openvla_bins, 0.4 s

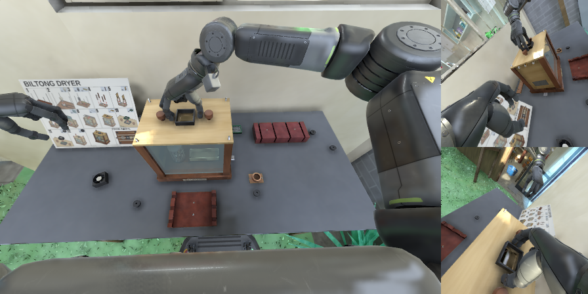R -105 -96 472, 0 53 85, -100 2 -2, 69, tips 15 4 124, 24 89 125, 6 89 125, -10 39 63, -21 39 58. L -460 -46 431, 16 43 89, -78 60 -15, 40, tips 15 -19 124, 24 -74 126, 6 -74 125, -10 -40 66, -22 -39 60. Base. Head -2 54. Camera 616, 0 -55 -84

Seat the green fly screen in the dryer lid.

128 124 122 128 128 128 183 128 129 128 128 127 128 128 127 128 128 129 129 128 128 129 128 128 128 128 128 128 105 128 128 128 128 128 128 128 128 128 128 128 128 128 128 128 128 128 128 128 128
